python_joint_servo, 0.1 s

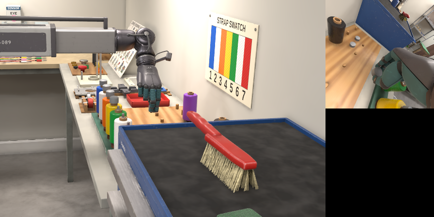R joints 1 90 171 -37 -91 91, 710 -123 145, 0 0 -100, -3 -100 0, 21, tips 15 27 122, 24 64 123, 6 62 124, -8 28 66, -17 30 58. Torso joints 607. Base. Camera 332 -1589 589, 26 92 -28, 96 -26 4
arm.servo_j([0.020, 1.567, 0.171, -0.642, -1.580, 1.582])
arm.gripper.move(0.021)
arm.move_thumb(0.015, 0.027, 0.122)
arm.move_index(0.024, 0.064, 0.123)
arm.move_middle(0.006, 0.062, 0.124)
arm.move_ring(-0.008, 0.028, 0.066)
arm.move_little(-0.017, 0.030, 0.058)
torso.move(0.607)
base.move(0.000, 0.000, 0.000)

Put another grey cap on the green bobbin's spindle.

arm.servo_j([0.034, 1.613, 0.138, -0.647, -1.672, 1.616])
arm.gripper.move(0.006)
arm.move_thumb(0.017, 0.047, 0.115)
arm.move_index(0.022, 0.054, 0.121)
arm.move_middle(0.006, 0.049, 0.119)
arm.move_ring(-0.008, 0.028, 0.064)
arm.move_little(-0.016, 0.030, 0.058)
